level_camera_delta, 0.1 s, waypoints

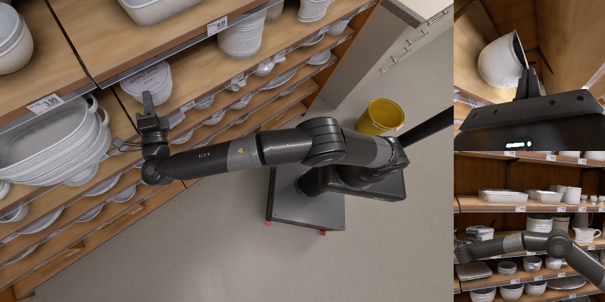R -226 503 368, -23 -13 96, 4 -99 -13, 2. Camera 624, 0 93 37, 100 0 0

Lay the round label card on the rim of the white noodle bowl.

R500500500500499500518
